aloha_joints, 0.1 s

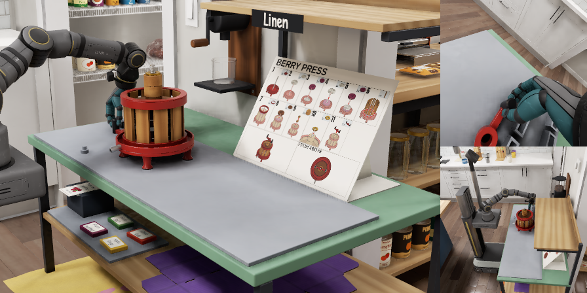R joints -41 65 -51 57 65 86 -94, 523 197 41, -15 -33 -93, -7 94 -32, 19, tips 13 24 105, 18 56 105, 3 55 106. Torso joints 494. Base. Camera -357 -1504 558, 57 76 -30, 80 -60 0
[-0.715, 1.143, -0.893, 0.995, 1.129, 1.496, -1.636, 0.23, 0.013, 0.024, 0.105, 0.018, 0.056, 0.105, 0.003, 0.055, 0.106, 0.494, 0.000, 0.000, 0.000]

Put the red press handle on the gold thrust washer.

[-0.721, 1.138, -0.894, 1.004, 1.128, 1.495, -1.636, 0.03, 0.014, 0.035, 0.101, 0.018, 0.049, 0.103, 0.003, 0.050, 0.104, 0.494, 0.000, 0.000, 0.000]
